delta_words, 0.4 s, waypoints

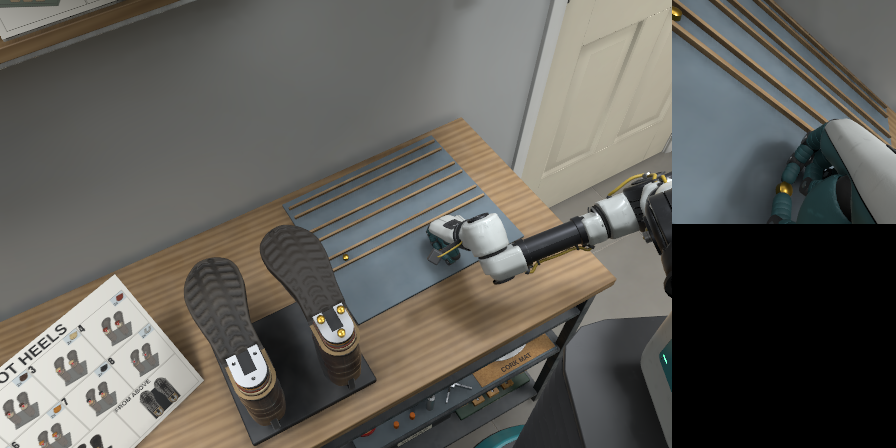R 153 1171 760, 0 100 0, -47 0 88, 2, tips 18 34 105, 18 59 107, 6 44 70, -10 40 62, -21 40 56. Base. Camera 1956, -6 81 59, 100 7 0

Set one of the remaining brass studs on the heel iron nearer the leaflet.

R up 19 close 2t500501500i501497499m500500496r500501496l500502496 B500500500
